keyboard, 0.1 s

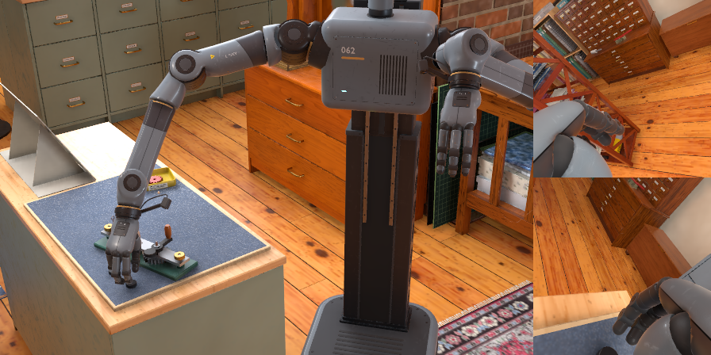R -369 1041 1544, 1 100 0, -26 0 -97, 37, tips 17 20 123, 26 74 124, 6 74 124, -13 40 67. L 351 662 1376, 1 100 0, 28 0 96, 96, tips 17 13 122, 29 -106 123, 6 -107 125, -18 -107 121. Base. Camera 1094, -1 45 89, 100 3 0

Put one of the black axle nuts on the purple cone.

-
